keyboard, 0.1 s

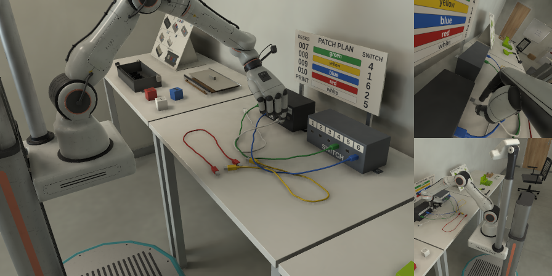R 216 599 1262, 17 98 5, 39 -2 -92, 1, tips 22 50 176, 23 81 178, 9 64 89, -14 61 79, -31 59 72. Base. Camera 663, -3 47 88, 100 7 0

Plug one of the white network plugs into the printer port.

> d1 x1
